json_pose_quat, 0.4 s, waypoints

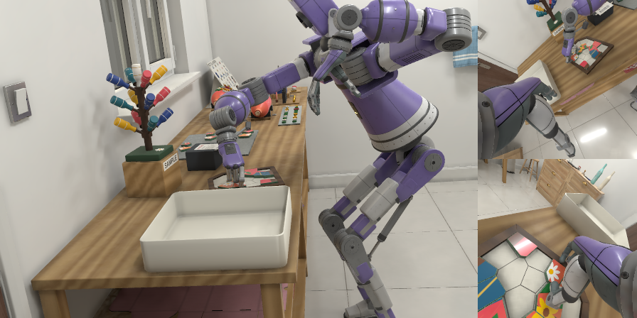R 504 208 19, 0 -9 -100, -4 100 -9, 29, tips 17 17 107, 17 77 108, 6 44 65, -10 42 57. L 231 412 285, -27 18 -94, -94 16 30, 96, tips 15 12 123, 21 -106 124, 4 -106 125, -12 -107 122. Base. Camera 669 1820 560, -10 -96 -27, -99 14 -11
{"right": {"position": [0.504, 0.208, 0.019], "rotation": [0.000, -0.019, 0.999, -0.046], "gripper": 0.029, "thumb": [0.017, 0.017, 0.107], "index": [0.017, 0.077, 0.108], "middle": [0.006, 0.044, 0.065], "ring": [-0.010, 0.042, 0.057]}, "left": {"position": [0.231, 0.412, 0.285], "rotation": [0.047, 0.626, -0.762, -0.159], "gripper": 0.096, "thumb": [0.015, 0.012, 0.123], "index": [0.021, -0.106, 0.124], "middle": [0.004, -0.106, 0.125], "ring": [-0.012, -0.107, 0.122]}, "base": [0.000, 0.000, 0.000]}

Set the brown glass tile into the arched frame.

{"right": {"position": [0.447, 0.063, 0.047], "rotation": [0.008, -0.140, 0.989, -0.046], "gripper": 0.027, "thumb": [0.016, 0.018, 0.106], "middle": [0.006, 0.043, 0.074], "ring": [-0.010, 0.041, 0.066]}, "left": {"position": [0.232, 0.412, 0.285]}}
